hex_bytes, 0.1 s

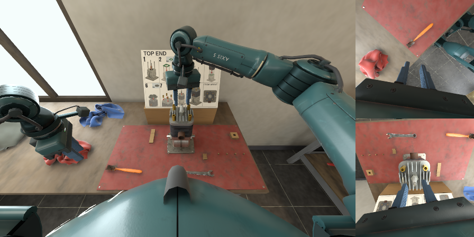R 16 294 378, 0 100 1, -98 0 -19, 36. L -328 360 191, 1 100 0, 50 0 -86, 28. Base. Head 0 46. Camera 591, 0 72 70, 100 0 0

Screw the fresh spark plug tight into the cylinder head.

8347CF79E800800800AB8800800800800800800BF5800800800800800
